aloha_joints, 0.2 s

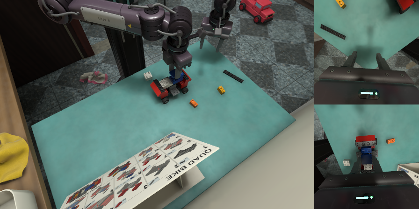R joints -5 4 -41 98 -12 -91 -34, 324 14 119, 0 0 -100, 100 -5 0, 31. L joints 56 57 -108 111 -49 -33 84, 284 230 96, 0 0 -100, -78 -63 0, 59. Torso joints 880. Base. Camera 651 -261 644, -41 24 -88, 54 84 -2
[0.981, 1.003, -1.890, 1.943, -0.861, -0.568, 1.459, 0.54, -0.083, 0.069, -0.709, 1.703, -0.213, -1.593, -0.600, 0.28, 0.880, 0.000, 0.000, 0.000]

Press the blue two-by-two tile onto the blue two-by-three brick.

[0.981, 1.003, -1.890, 1.943, -0.862, -0.568, 1.459, 0.54, -0.078, 0.069, -0.709, 1.685, -0.213, -1.579, -0.599, 0.18, 0.880, 0.000, 0.000, 0.000]
